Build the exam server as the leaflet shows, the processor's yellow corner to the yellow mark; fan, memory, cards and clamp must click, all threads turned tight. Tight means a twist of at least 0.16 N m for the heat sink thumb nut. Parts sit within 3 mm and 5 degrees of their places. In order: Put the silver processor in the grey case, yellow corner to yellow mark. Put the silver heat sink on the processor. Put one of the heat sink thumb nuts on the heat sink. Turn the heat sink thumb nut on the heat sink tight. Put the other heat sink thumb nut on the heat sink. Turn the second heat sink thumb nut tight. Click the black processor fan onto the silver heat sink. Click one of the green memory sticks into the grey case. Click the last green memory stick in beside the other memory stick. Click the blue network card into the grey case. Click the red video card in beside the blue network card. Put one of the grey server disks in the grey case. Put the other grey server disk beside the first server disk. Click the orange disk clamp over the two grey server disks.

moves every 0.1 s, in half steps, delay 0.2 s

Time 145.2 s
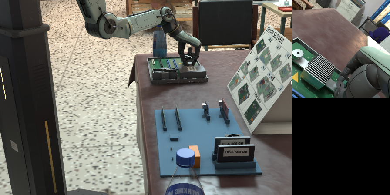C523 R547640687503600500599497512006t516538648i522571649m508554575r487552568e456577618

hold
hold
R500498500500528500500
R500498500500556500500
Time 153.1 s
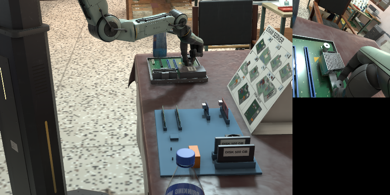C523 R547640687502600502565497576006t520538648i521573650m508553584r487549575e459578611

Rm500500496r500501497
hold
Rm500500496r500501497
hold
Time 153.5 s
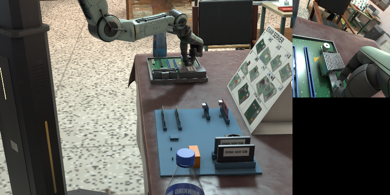C523 R547640687502600502565497576006t520538649i521573650m508553580r487550571e459578611

Rm500500497r500501497
R500500500500502500500
R500500500500522500500
R502500501500542500500
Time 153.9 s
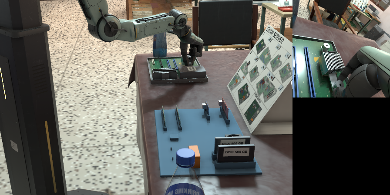C523 R547640687502600502566497575006t520539648i521573650m508553577r487551568e459578611

R499498502500548500500
R500498500500548500500
R503498499498530499500
R501498498499510497500t512539482m500501499r500501499
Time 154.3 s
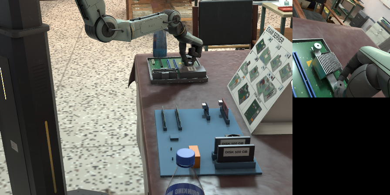C523 R547640687502600502588498548005t514539648i522572649m508553576r487551568e456579612

hold
hold
R501498498499520502500t514540482
R501498498499536502500
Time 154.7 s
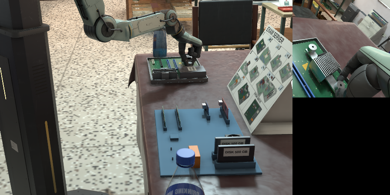C523 R547640687503600502591497542005t513539648i522572649m508554576r487552567e455579613

R502498497498524499500
R502498497498508499500t517540482i505466483
hold
Rt519540482
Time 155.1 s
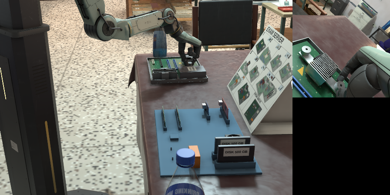C523 R547640688503600501596497529004t511539648i523571649m508554575r487552567e455578615

Rt515531489i503474488
Rt505511498i500491497
Rt499500500i501500500
Rt500500499i501501500
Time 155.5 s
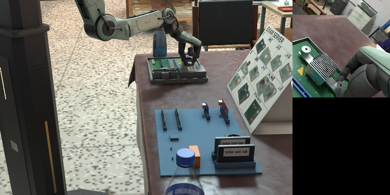C523 R547640688503600501596497529006t511538648i522571649m508554575r487552567e455578615

hold
Rt501500500i500501500
Rt500498500i500502500
Rt503494500i499506500m500499504r500499504
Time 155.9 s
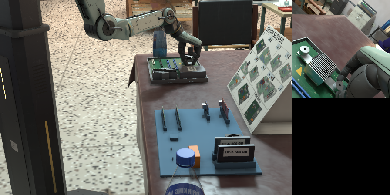C523 R547639687503600501596497528009t511536648i523575650m508554575r487552567e455578615

Rt506495500i498507500m500498508r500498506
R497500501t506497501i498505500m500499510r500499506
Rt504500501i498501500m499500508r500499507
R500500500t502501500i499499500m499500506r500499506
Rt502501500m500500503r500499505
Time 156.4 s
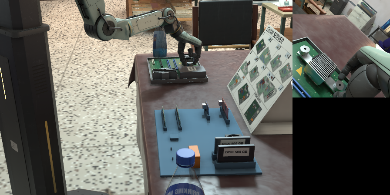C523 R547639687503600501596497528017t517531648i521581650m508552585r487550573e455578615

Rm500500502r500499503
hold
R500500500
hold
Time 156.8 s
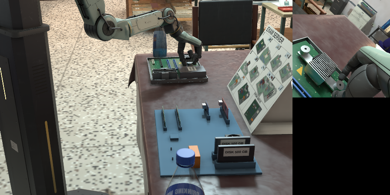C523 R547640687503600500596497528015t519532648i521580650m508552589r487548580e455578615

R500496500
R499478497
R501460488t500497500i499503500
R504454462500502500500t500493500i499506500
R508456435500504500500t500490500i499509500
R509466415499504502500t500489500i499510500
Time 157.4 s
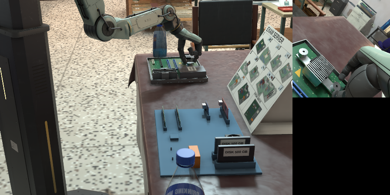C523 R547632683503600501596497528019t519530648i520583650m508552589r487548580e454579612

R511476401499504502500t500489500i499511500
R512484400500504500500i500508500
R511490399500504500500
R512494397499504502500
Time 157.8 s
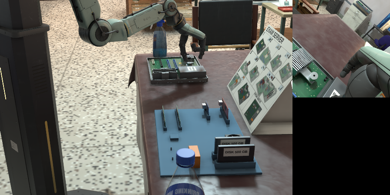C523 R550626663503600501597497525039t519517649i519596650m508552589r487548580e449582603

R512496397499506502500
R512496400
R512498400498504499500
R511500399498506499500
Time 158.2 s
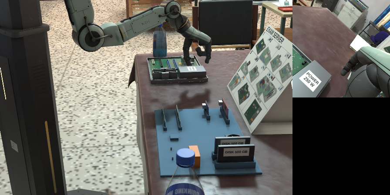C523 R552625643502600501598498522041t519515648i520597650m508552589r487548580e444583596

R511502399497506501500
R513502398497506501500
R513504398
R512504400500504500500
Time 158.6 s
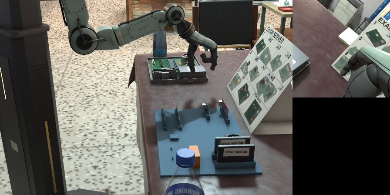C523 R554625620502600501598497518041t519515648i520597650m508552589r487548580e441584592

R511506399498506499500
R511506399498506499500
R512506400497504501500
R512506400497504501500
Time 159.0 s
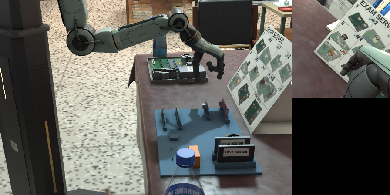C523 R557626597503600501599497515041t519515648i520597650m508552589r487548580e442584589

R511508399500506500500
R511508399500506500500
R511510399497504501500
R512510400497504501500
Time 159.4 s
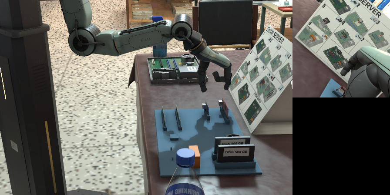C523 R560628574503600501599497511041t519515648i520597650m508552589r487548580e447583585

R511512401498506499500
R511512401498506499500
R512512400497504501500
R512514400499504502500
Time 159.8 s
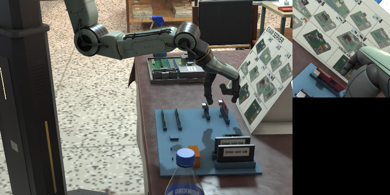C523 R562631549503600501600497508041t519515648i520597650m508552589r487548580e454581578

R511518401500506500500
R508520409498506499500
R508522421
R505522446
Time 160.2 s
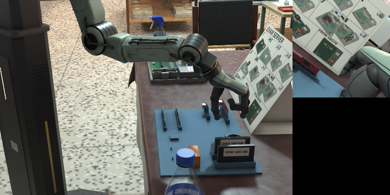C523 R565635527502600501600498504041t519515648i520597650m508552589r487548580e462577568

R503522473498502499500
R501514491
hold
hold
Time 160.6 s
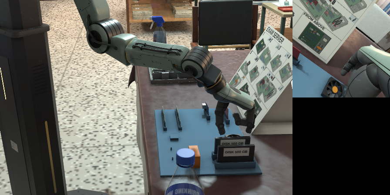C523 R566639519502600501600497503041t519515648i520597650m508552589r487548580e465574563

hold
R500514500
R500526500500502500500t500503500i500498500
R500528500t500506500i500495500
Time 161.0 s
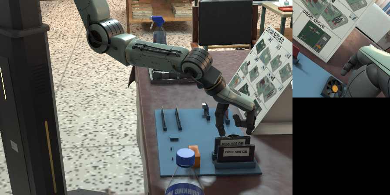C523 R566639519503600500600497503041t519515648i520597650m508552589r487548580e465574564

R500522500
R499512502t500504500i500495500
Rt501503500i500495500
Ri500495500
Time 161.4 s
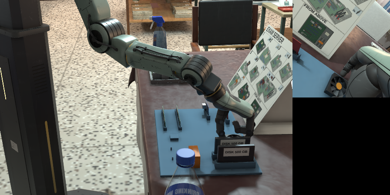C523 R566645519503600500600497502034t519520649i520593650m508552589r487548580e466574563

R500504500t501504500i500495500
Rt500499500i499500500
Rt501515498i502486498m500500499r500500499
Rt502530493i504472492m500500496r500500496
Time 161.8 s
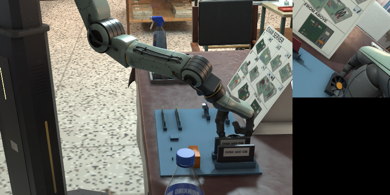C523 R566645519502600500600498502031t520520649i520589650m508552589r487548580e466574563

Rt504542487i507461486
Rm500500496r500500496
Rt504542487i504461486m500500496r500500497
Rt506541487i498461485m500500496r500500497
